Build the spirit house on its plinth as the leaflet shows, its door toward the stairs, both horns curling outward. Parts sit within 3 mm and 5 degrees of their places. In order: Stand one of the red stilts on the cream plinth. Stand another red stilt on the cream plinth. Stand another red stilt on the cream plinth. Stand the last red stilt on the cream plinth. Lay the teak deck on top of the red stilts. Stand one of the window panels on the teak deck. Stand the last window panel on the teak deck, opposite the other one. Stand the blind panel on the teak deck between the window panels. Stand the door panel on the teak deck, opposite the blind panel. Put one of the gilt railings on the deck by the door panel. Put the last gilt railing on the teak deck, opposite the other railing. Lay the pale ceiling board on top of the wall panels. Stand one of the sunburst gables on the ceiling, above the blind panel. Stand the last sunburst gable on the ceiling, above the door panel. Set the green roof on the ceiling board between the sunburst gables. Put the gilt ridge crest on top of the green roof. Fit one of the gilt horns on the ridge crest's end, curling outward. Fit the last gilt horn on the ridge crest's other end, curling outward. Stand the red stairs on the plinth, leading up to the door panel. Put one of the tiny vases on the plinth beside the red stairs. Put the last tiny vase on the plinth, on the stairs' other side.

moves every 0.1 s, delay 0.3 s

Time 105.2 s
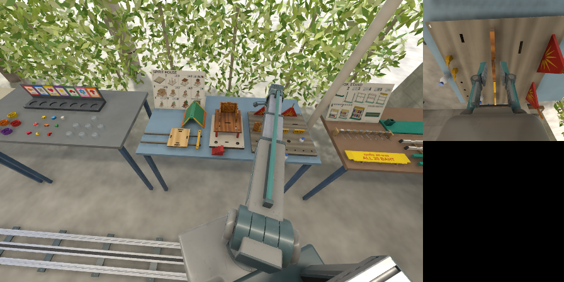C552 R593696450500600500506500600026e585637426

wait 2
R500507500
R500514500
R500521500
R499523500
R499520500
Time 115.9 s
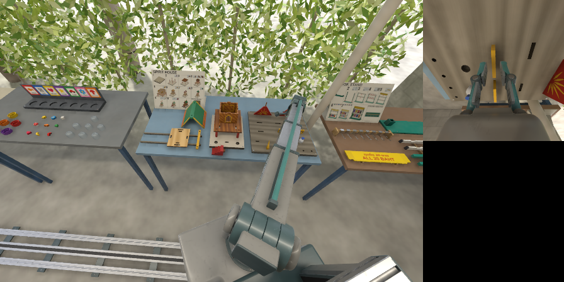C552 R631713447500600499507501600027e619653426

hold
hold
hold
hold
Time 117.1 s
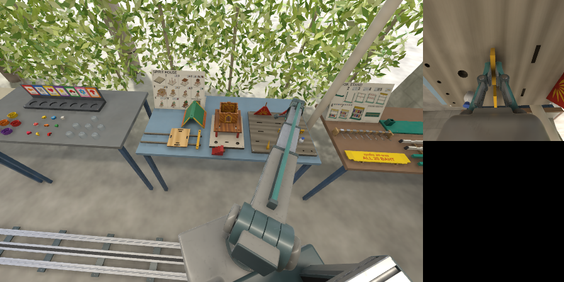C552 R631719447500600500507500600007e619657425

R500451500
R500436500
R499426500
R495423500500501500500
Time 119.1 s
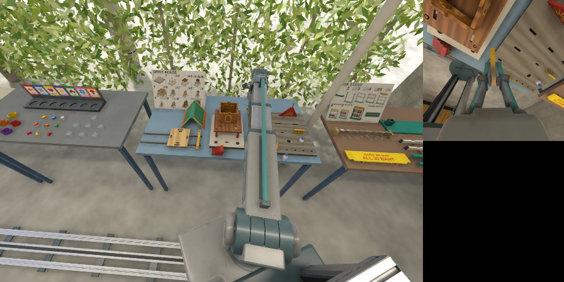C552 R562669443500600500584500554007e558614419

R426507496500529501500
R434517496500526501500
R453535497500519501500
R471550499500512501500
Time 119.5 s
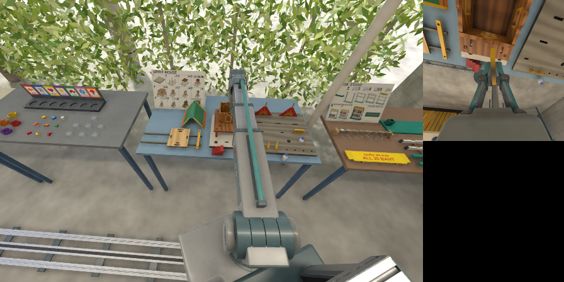C552 R531670442501600500599499516007e534614417

R487556500
R495550500
R499536500
R500523499
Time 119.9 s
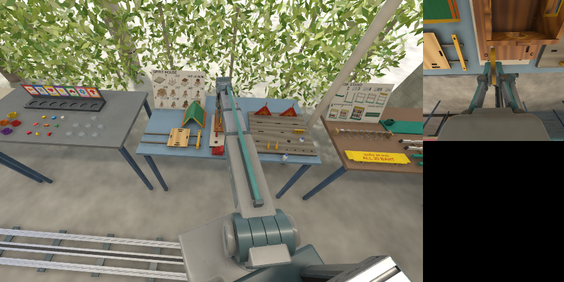C552 R516682441500600500600500494007e519622416

R500512500
R500505500
hold
hold
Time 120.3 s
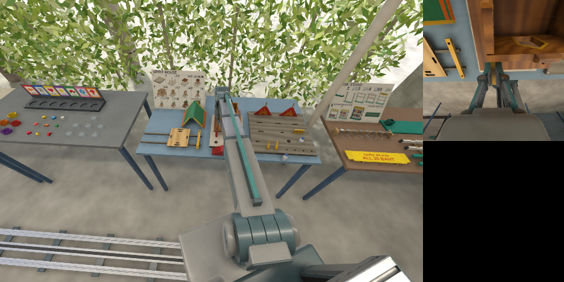C552 R515694441500600500600500494007e518634416

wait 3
R500501501
R501502502501501499500
R501504503
R501505503
R500506502500500500500
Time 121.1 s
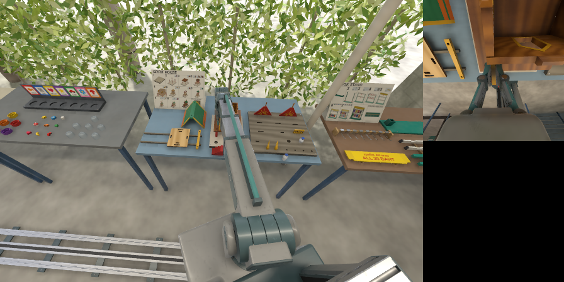C552 R515695441500600500600500494007e518636416

R500507501
R500507500
R500507500
R500506500
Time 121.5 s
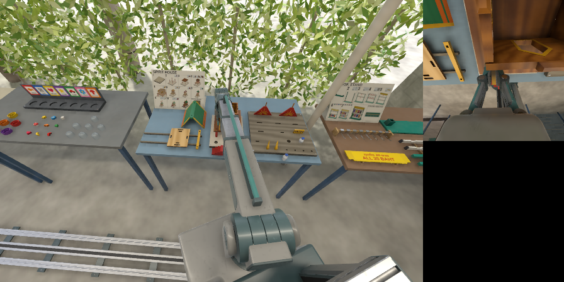C552 R515696442501600500600499493007e518637417

hold
hold
R500500500
hold
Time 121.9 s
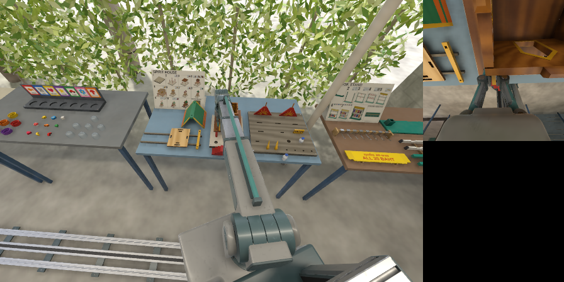C552 R515698442500600500600500493007e518639417

hold
hold
hold
hold
R500500500500500500515
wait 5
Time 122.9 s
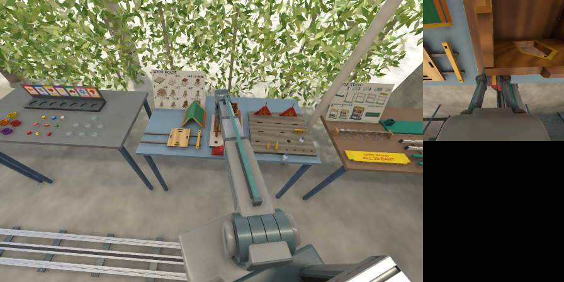C552 R515698442500600500600500493011e518639417

R500498500
R500491500
R500479500
R500460500
R503445500500501500504
R513438500500504500500
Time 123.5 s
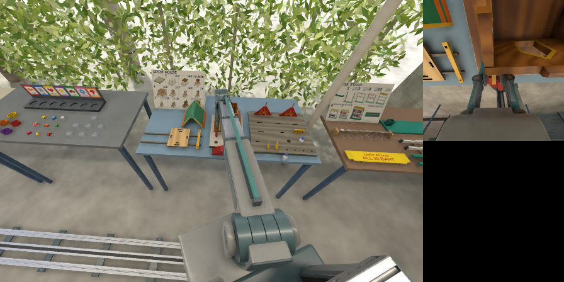C552 R515698442500600500600500493022e518638417

R527443500500509500500
R549460501500515500500
R567478502500521500500
R580492502500525500500
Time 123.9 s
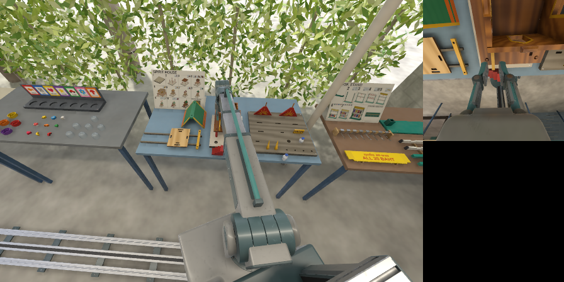C552 R517682442500600500600500492024e519624417

R585497502500527500500
R586499502500527500500
R586499502500527500500
R586500502500527500500
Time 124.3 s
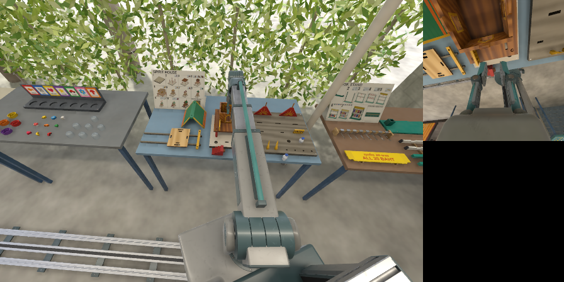C552 R532671442500600500597500475026e535615417

R586500501500527499500
R586500501500527499500
R586500501500527499500
R586500502500527500500
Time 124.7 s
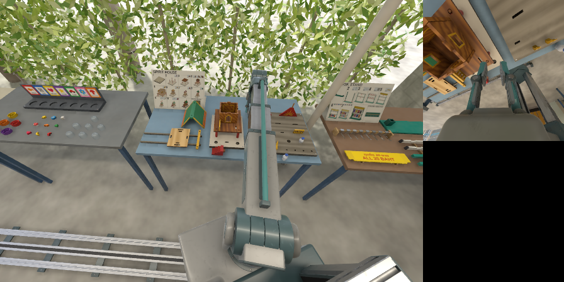C552 R565671443500600500582501443026e561615418

R586500502500527500500
R586500502500527500500
R586500502500527499500
R586500502500527499500
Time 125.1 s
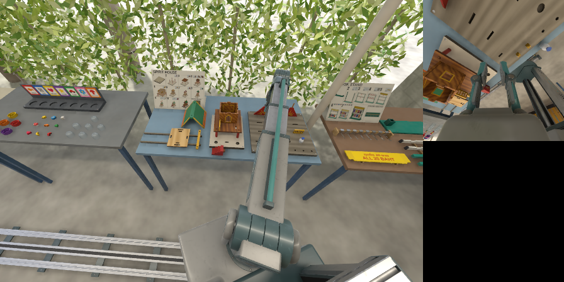C552 R594671443500600500560500420026e586615420

R585501502500527499500
R584506502500527500500
R580516501500525500500
R569535501500521500500
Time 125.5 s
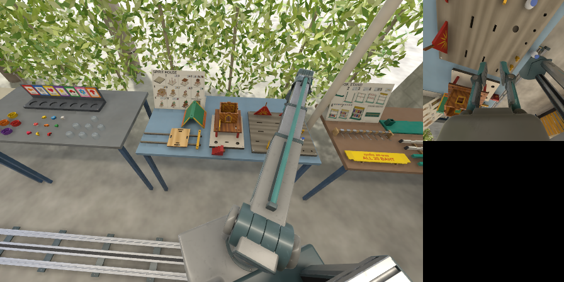C552 R623671444500600500531500405026e612615422

R553554501500516499500
R532570501500510499500
R515577500500505499500
R505572499
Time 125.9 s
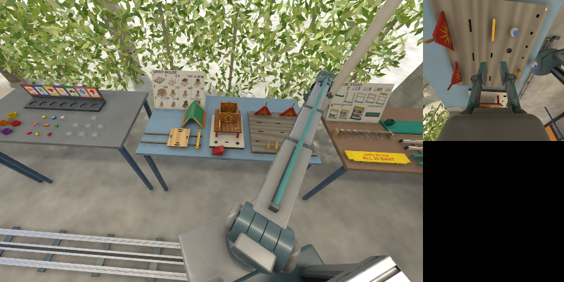C552 R650676445499600500502500400026e637619424

R501561499
R500543500
R500528500
R499514500
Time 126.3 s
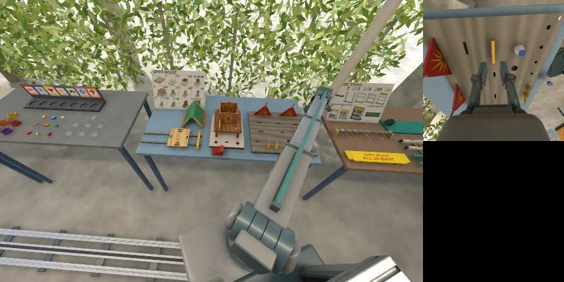C552 R659697445500600500493500400026e644640424

hold
hold
R500501500
hold
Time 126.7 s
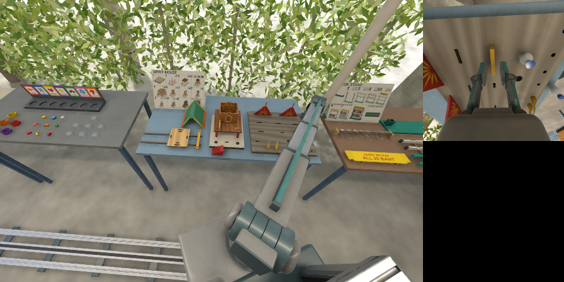C552 R659712445500600500493500400026e644651424

hold
hold
R500507501
R500514501
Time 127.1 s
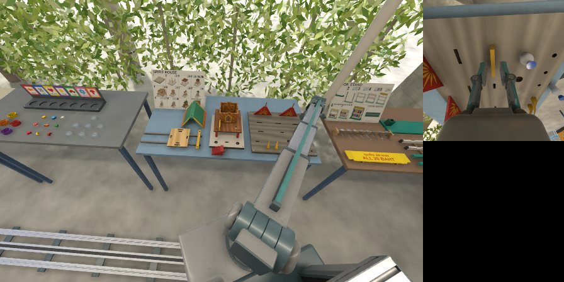C552 R659712445500600500493500400026e644652424

R500519501
R500518501
R500512500
R500506500500501500474
hold
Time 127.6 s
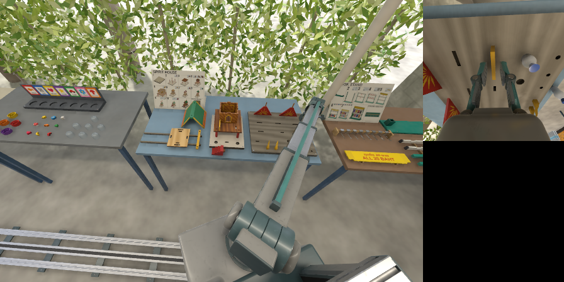C552 R659716445500600500493500400026e644655425

R500500500
hold
hold
hold
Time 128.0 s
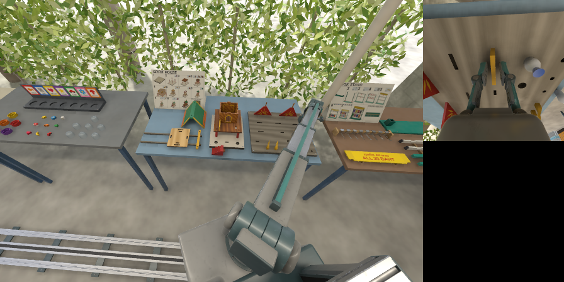C552 R659719445500600500493500400021e644658425

R500499500
R500495500
R500489500
R498481500500499500500
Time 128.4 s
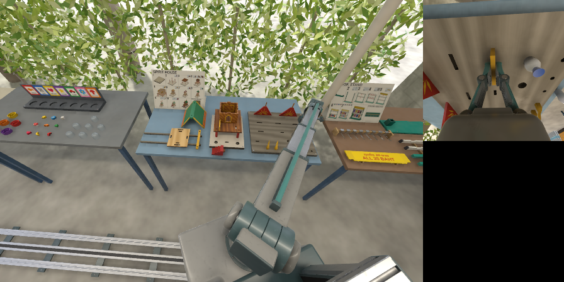C552 R659719445500600500492500400007e644657425

R494475500500497500500
R479476499500491500500
R462480498500485500500
R442483497500478500500
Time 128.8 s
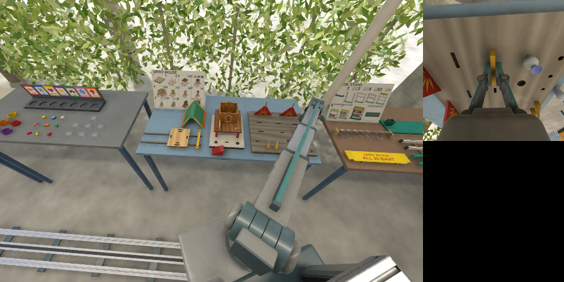C552 R659717445500600500492500400007e644655425

R429484496500473500500
R422484495499470500500
R420484495499469500500
R420484496500468501500
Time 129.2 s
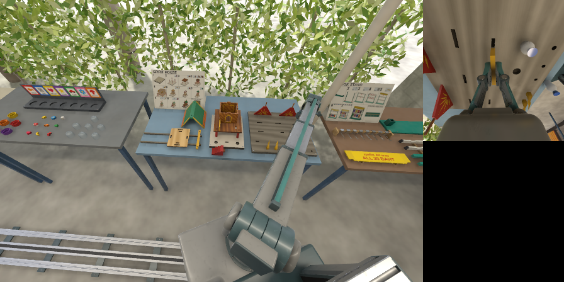C552 R648709445500600500507500400007e634648424

R420484496500468501500
R420484496500468501500
R420484496500469500500
R420484495500469500500
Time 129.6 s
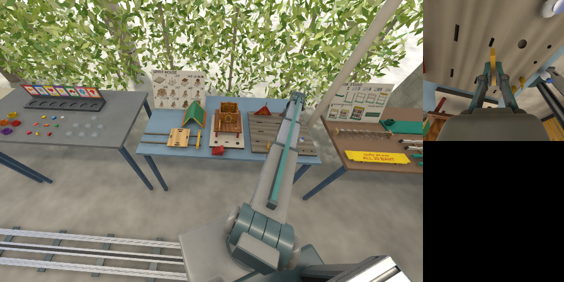C552 R625704443501600500537499407007e610643421

R420484495500469501500
R420484495500469501500
R420484496500469501500
R419484496500469500500
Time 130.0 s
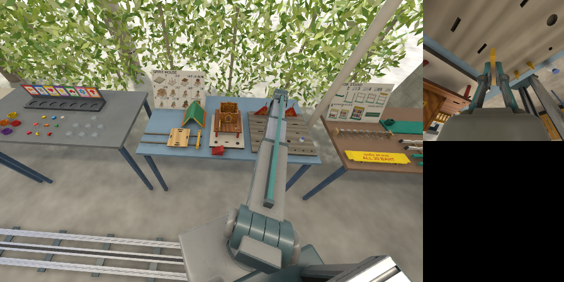C552 R594698442501600500572500431007e586638418

R421484496500469500500
R429486496500472500500
R441491496499476501500
R459502498499484501500
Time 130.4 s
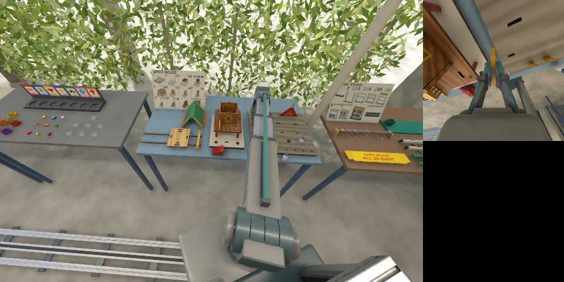C552 R567692440500600500592500461007e562633416

R476513499500490501500
R490518500
R496517500
R499511500
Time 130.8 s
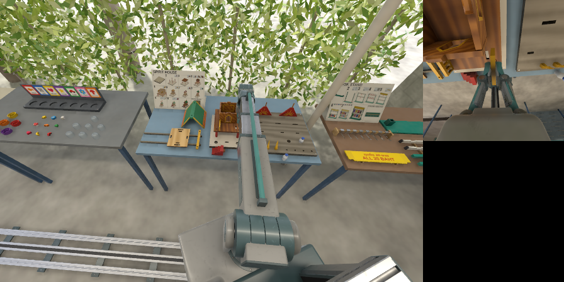C552 R546689439501600500599499490007e544630414

hold
hold
hold
hold
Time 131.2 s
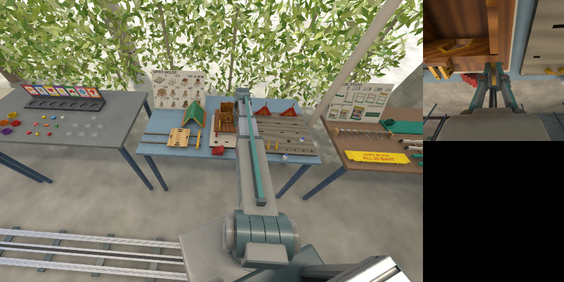C552 R543694439500600500600500493007e542635414

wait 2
R500501501
R501502502
R501504503
R501505502
R500506501
R500507500
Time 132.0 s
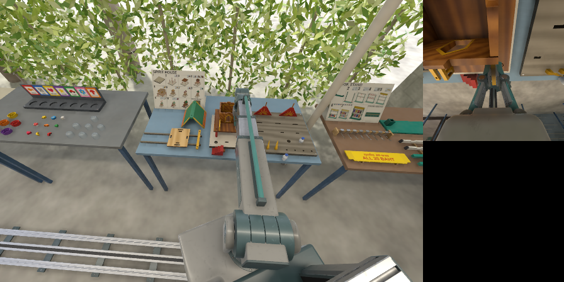C552 R543695439500600500600500493007e542636414

R500507500
R500507500
R500505500
R500503500
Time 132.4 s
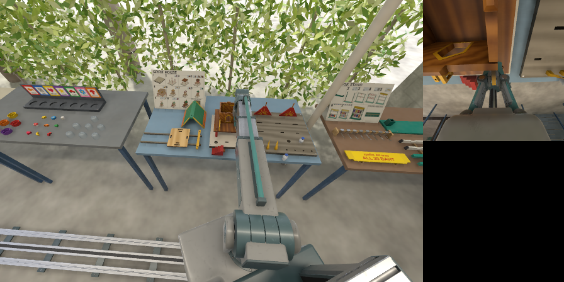C552 R543697440500600500600500493007e542637415

hold
hold
R500501501499500500515
hold
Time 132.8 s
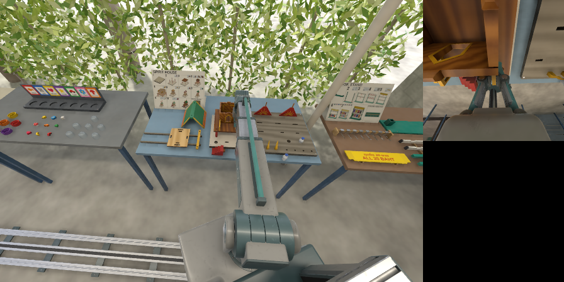C552 R543699440500600500600500493007e542639415

hold
hold
R500500499
hold
R500496500
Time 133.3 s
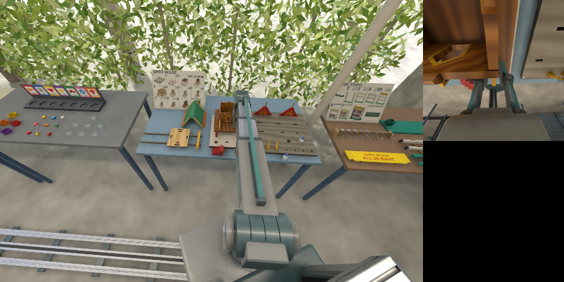C552 R542699442500600499600500494022e540639417

R500488500
R499477500501499499522
R496467499
R485467495504495495500
R469475491508490489500
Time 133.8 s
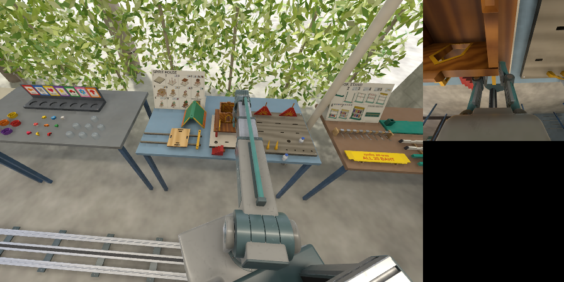C552 R543698440500600499600500493022e542638416

R451487485512484483500
R437495481516480478500
R429498479518477476500
R425499478519476475500
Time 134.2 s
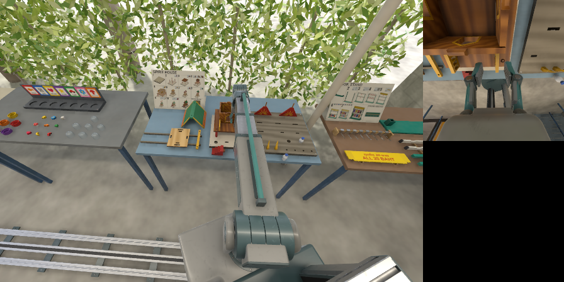C552 R541688439503600502600497496044e536629412

R424499478520475474500
R423499478520475474500
R423498478520475474500
R423497477519475475500
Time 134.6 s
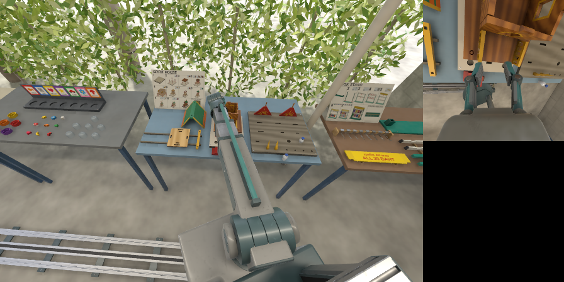C552 R520686433525594523594471516044e507632393

R423498477519475475500
R423498477519475475500
R422498478519476474500
R421498478519476474500
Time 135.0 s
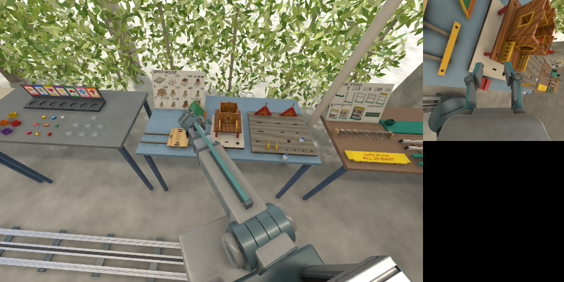C552 R491686425541572556570436531044e479641371

R423504478519476475500
R427516479518476476500
R438533482515480480500
R454552487511485485500
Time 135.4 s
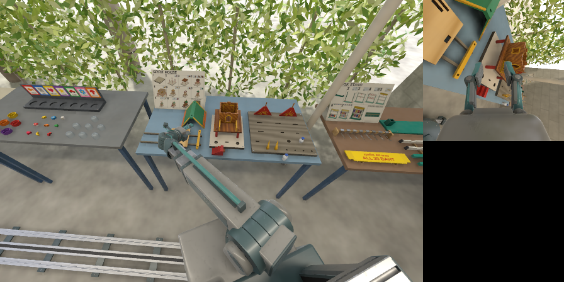C552 R465685417540544580537412530044e458653353

R472561492507491491500
R487560496
R496548499
R500534500
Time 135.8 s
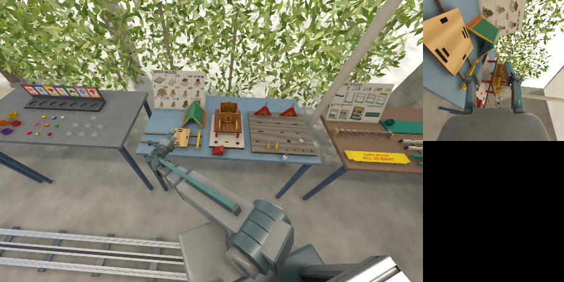C552 R442694411526519595508402518044e445673342

R501520500
R500510500
hold
hold
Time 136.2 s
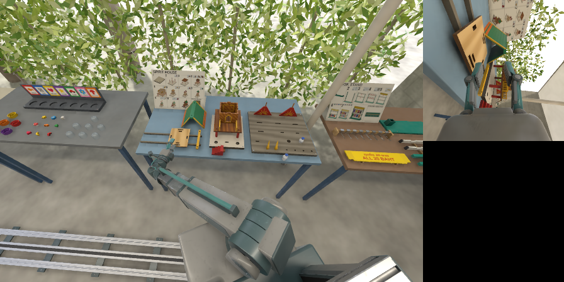C552 R439711410523515596503401515044e443690341

hold
hold
hold
hold
R501505501
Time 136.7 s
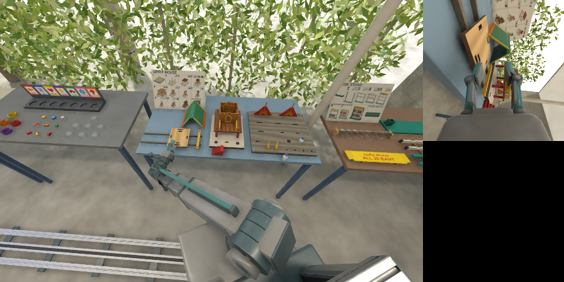C552 R439714410523516596504401515044e443692342

R501510501
R501516501
R500517501
R500517502
R500516502
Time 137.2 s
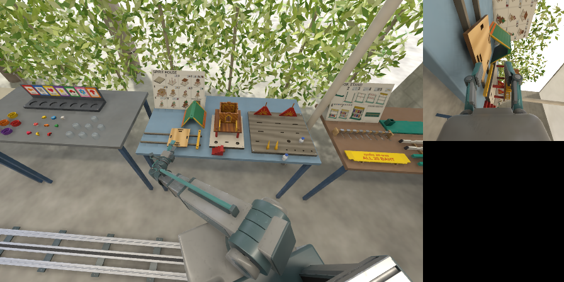C552 R439716410523516596504401515044e443693342

R501511503
R501506504
R501502506
R502500508
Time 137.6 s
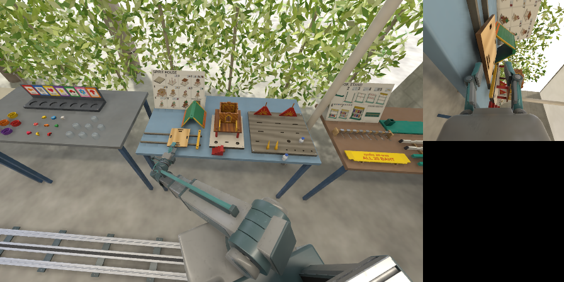C552 R439722410523516596504401515044e442698343

R502500511
R503500513
R503500513
R503500511
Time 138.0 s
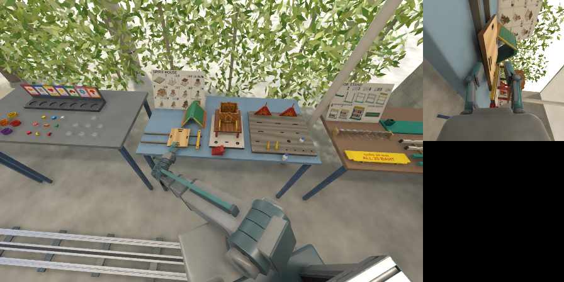C552 R440722413523516596504401515044e443700344

R502500507
hold
hold
hold
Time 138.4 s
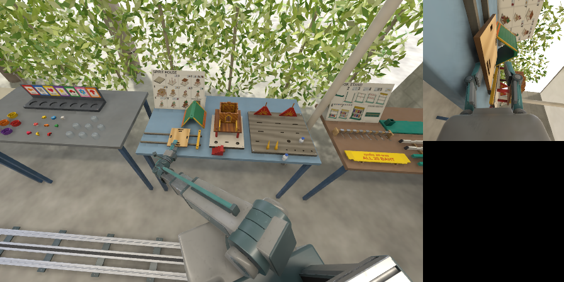C552 R441722417523516596504401515044e443700348

hold
R500499500501500500460
R500498500501500500460
R500497500500500500460
R500496500500500500464
R500496500
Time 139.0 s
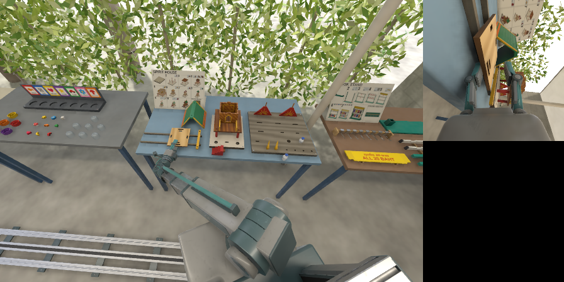C552 R441722417523516596504401515044e443700349

R500496500
hold
R500498500
R500496500
